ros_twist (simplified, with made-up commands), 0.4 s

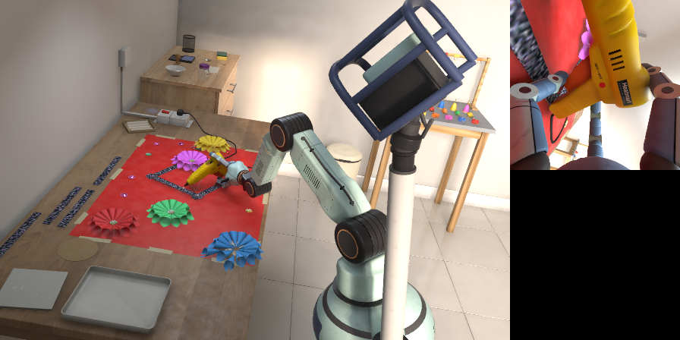R 427 -618 824, 61 -77 -18, -12 -32 94, 80, tips 0 -52 147, 63 37 147, -16 10 146. Base. Camera 218 1137 1722, 4 -89 -45, -99 -11 13

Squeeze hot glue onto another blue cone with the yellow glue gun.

twist: {linear: {x: -0.021, y: 0.046, z: 0.204}, angular: {x: -0.16, y: 0.08, z: 0.18}}
gripper: {position: 0.064}
thumb: {thumb_x: 0.000, thumb_y: 0.002, thumb_z: -0.002}
index: {index_x: 0.003, index_y: 0.002, index_z: -0.001}
middle: {middle_x: -0.004, middle_y: 0.000, middle_z: 0.001}
cmd_vel: {linear: {x: 0.000, y: 0.000}, angular: {z: 0.000}}
